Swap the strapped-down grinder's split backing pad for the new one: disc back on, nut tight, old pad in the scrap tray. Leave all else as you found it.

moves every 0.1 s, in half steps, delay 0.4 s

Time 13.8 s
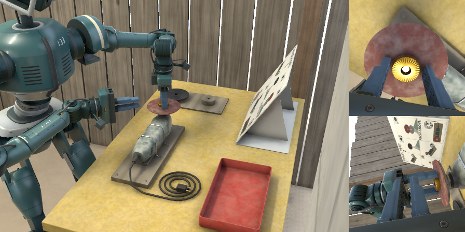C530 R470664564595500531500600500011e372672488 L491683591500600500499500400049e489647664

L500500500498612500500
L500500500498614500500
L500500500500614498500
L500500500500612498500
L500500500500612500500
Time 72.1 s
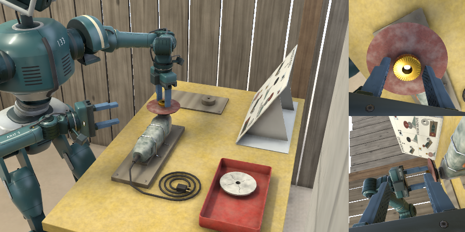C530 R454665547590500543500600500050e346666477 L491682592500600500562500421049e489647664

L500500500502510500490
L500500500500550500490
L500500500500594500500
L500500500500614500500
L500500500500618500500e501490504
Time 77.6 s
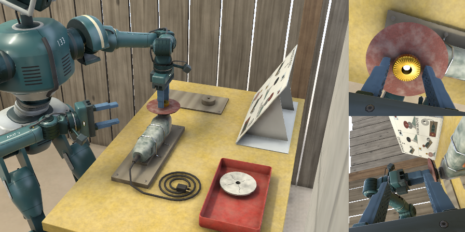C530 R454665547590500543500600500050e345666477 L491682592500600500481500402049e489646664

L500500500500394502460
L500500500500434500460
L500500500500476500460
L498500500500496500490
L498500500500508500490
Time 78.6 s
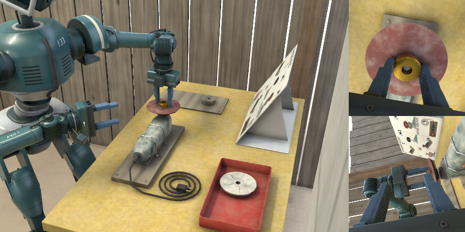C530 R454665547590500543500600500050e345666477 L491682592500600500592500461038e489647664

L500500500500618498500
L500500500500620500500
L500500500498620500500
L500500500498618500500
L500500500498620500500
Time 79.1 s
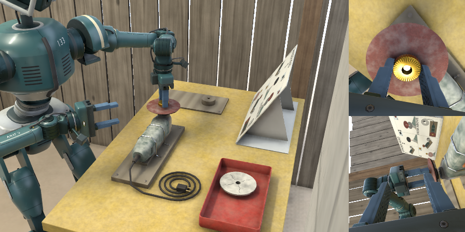C530 R454665547590500543500600500050e345666477 L491682592500600500516500401038e489646664

L500500498498620500500
L500500498498618500500
L500500498498620500500
L500500498498618500500
L498500498498618500500
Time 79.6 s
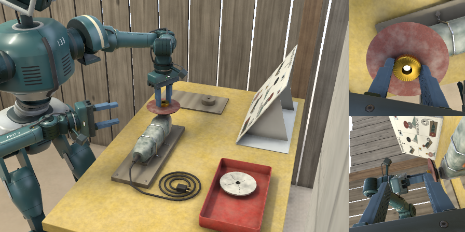C530 R454665547590500543500600500050e345666477 L491682592500600501418500443038e489646664

L498500498498620500500
L498500498498620500500
L498500498498618500500
L498500498498620500500
L498500498498620500500
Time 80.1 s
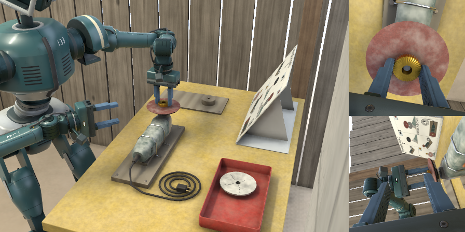C530 R454665547590500543500600500050e346666477 L491682592500600501412500547038e489646664

L498500498498620500500
L498500498498618500500
L498500500498618500500e499490504
L498500500498612500500
L498500500498570500500
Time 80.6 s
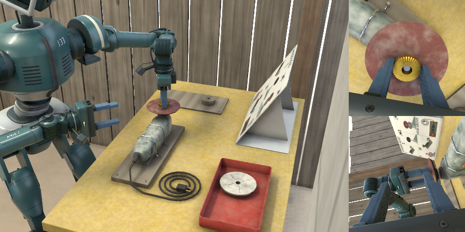C530 R454665547590500543500600500050e345666477 L491682592500600500504499600038e489646664

hold
hold
hold
L498500500500478502511
L498500500500452502500
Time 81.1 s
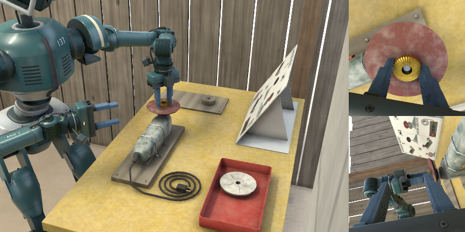C530 R454665547590500543500600500050e345666477 L491683592500600500584500554038e489645664

L498500500500420502500
L498500500500396500500
L498500500500386502500
L500500500500386502500
L502500500500386500500
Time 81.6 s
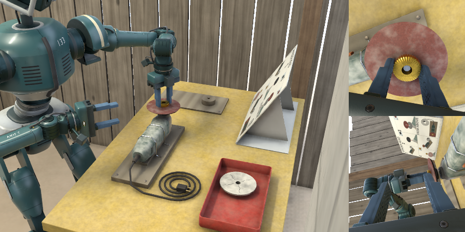C530 R454665547590500543500600500050e345666477 L491683592500600500575500566038e489645664

L500500500500386500500
L500500500500386500500
L500500500500386500500
L500500500500386500500
L500500500500386500500
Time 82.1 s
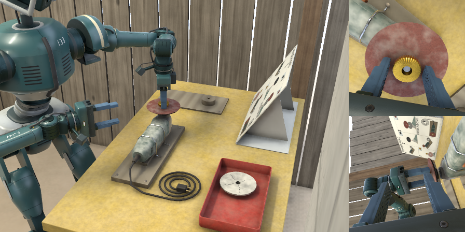C530 R454665547590500543500600500050e345666477 L491683592500600500483500598049e489646664

L500500500500386500500
L500500500500388500500
L500500500500386500500
L500500500500386500500
L500500500500386502500
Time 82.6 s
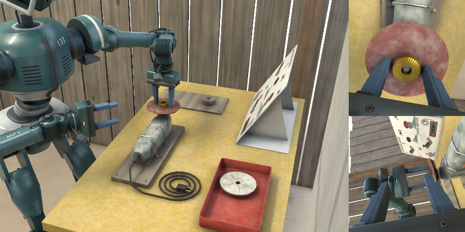C530 R454665547590500543500600500050e345666477 L491683592500600500405500532049e489646664

L500500500500386502500
L500500500500384500500e500494502
L500500500500386500500
L500498500500386500500
L500500500500386500500
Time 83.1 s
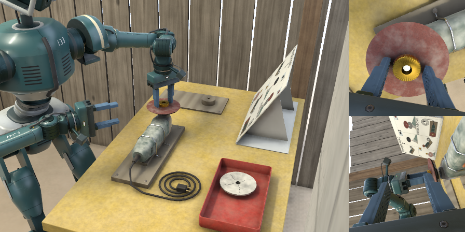C530 R454665547590500543500600500050e345666477 L491683592500600500426500433049e489647664

L500500500500386500500
L500500500500386502500
L500500500500386502500
L500500500502394500460
L500500500502434500460
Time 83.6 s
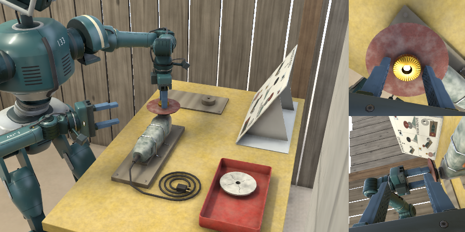C530 R454665547590500543500600500050e345666477 L491682592500600500524500403049e489646664

L500500498500476500460
L498500500500496500460
L498500500500510502500
L498500500500552500500
L500500500498594500500
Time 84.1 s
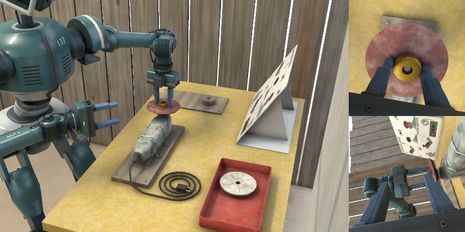C530 R454665547590500543500600500050e345666477 L491682592500600500592500461040e489647664

L500500500500614500500
L500500500500618500500
L500500500500618500500
L500500500500618500500
L500500500498620500500
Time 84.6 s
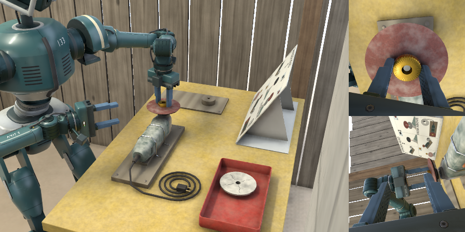C530 R454665547590500543500600500050e345666477 L491683592500600500573500432039e489647664

L500500500498618500500
L500500500498618498500
L500500498498620498500
L500500498500618500500
L500500498500620500500
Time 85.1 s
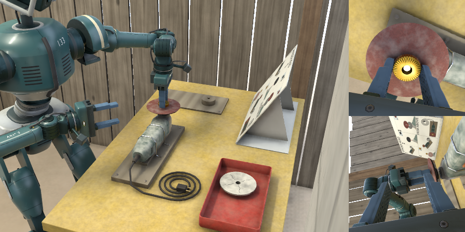C530 R454665547590500543500600500050e345666477 L491683592500600500472500404039e489647664

L500500498498620500500
L500500498498618500500
L498500498498618500500
L498500498500618500500
L498500498500620500500
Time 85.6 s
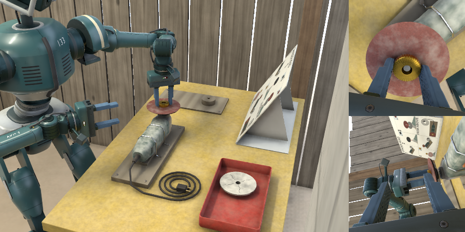C530 R454665547590500543500600500050e346666477 L491683592500600501401500484039e489647664

L498500498498620500500e500488502
L498500498498620500500
L498500498498620500500
L498500498498618500500
L498500498498620500500
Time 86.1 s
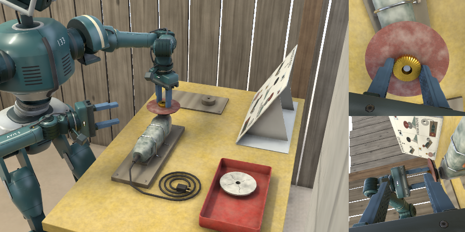C530 R454665547590500543500600500050e345666477 L491683592500600501441500581039e489646664

L498500498498618500500
L498500500498612500500
L498500500498568500500
L498500500498526500500
hold
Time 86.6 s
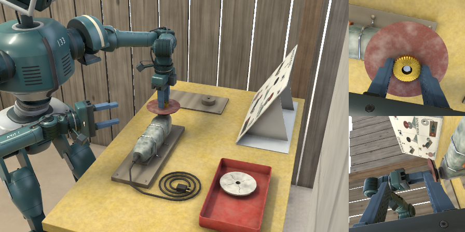C530 R454665547590500543500600500050e345666477 L491683592500600501546499589039e489645664

hold
L498500500500478502510
L498500500500450502500
L500500500500422502500
L500500500500400502500
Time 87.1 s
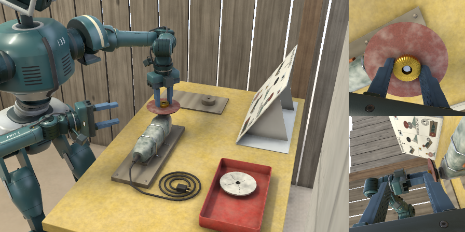C530 R454665547590500543500600500050e345666477 L491683592501600500585500552039e489645664

L500500500500392500500
L500500500500390500500
L500500500500390500500
L500500500500390500500
L500500500500390500500
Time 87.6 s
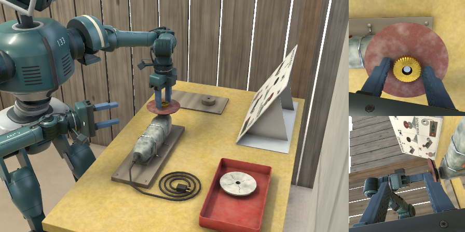C530 R454665547590500543500600500050e345666477 L491683592500600500546500589049e489645664

L500500500500388502500
L500500500500390502500
L500500500500390500500
L500500500500390500500
L500500500500390500500
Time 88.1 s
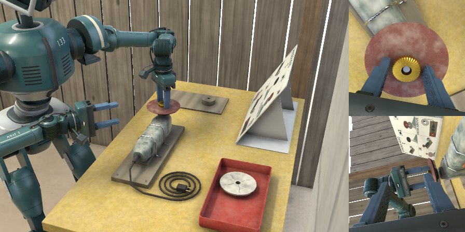C530 R454665547590500543500600500050e345666477 L491683592500600500447500585049e489646664

L500500500500390500500
L500500500500390502500
L500500500500390502500
L500500500500390500500
L500500500502390500500
